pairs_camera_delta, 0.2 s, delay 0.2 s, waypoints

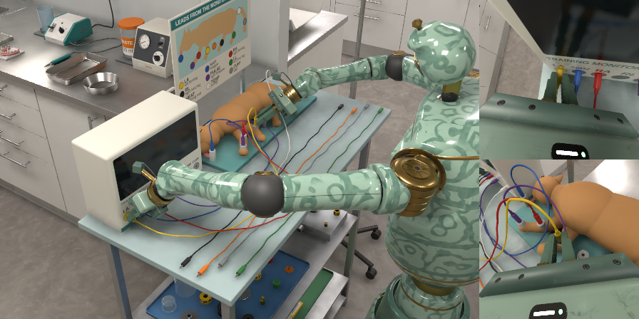R 63 -131 1784, -79 59 14, -29 -56 77, 11. L -280 150 1428, -62 50 60, 59 -21 78, 10. Base. Camera 1003, -2 -81 -58

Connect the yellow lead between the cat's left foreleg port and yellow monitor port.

R: position x=+0 y=+11 z=+7 rotation rx=+0.0 ry=+1.1 rz=-1.5 grip=-10 | L: position x=-7 y=-3 z=+5 rotation rx=+0.3 ry=-0.9 rz=+0.2 grip=-9 | base forward=+1 left=+0 turn_left=-0.1
